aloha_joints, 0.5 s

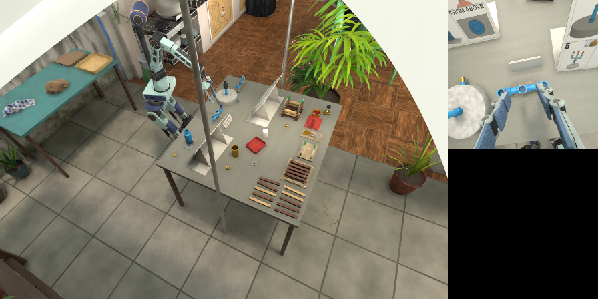R joints 33 16 19 113 -8 33 5, 528 -138 240, 32 -7 -94, -24 -97 -1, 53. Torso joints 361. Base. Camera 993 -1713 1638, -16 60 -79, 98 17 -7
[0.571, 0.281, 0.334, 1.968, -0.137, 0.574, 0.080, 0.39, 0.361, 0.000, 0.000, 0.000]

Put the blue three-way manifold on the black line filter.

[0.467, 0.429, 0.253, 2.041, -0.299, 0.363, 0.268, 0.39, 0.361, 0.000, 0.000, 0.000]
